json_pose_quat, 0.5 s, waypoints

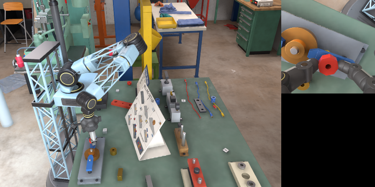R 300 -363 94, -3 5 -100, -49 87 6, 32, tips 0 -29 175, 30 94 176, 0 27 178, -30 99 175. Base. Camera 765 -1430 1103, -13 84 -53, 99 14 -2
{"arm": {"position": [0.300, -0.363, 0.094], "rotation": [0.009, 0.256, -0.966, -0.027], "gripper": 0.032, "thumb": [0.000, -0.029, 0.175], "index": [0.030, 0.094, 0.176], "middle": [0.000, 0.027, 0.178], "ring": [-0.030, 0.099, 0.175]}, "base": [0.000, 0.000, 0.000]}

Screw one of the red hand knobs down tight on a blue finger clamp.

{"arm": {"position": [0.299, -0.363, 0.093], "rotation": [0.009, 0.247, -0.968, -0.027], "gripper": 0.017, "thumb": [0.000, -0.005, 0.166], "middle": [0.000, -0.010, 0.161]}}
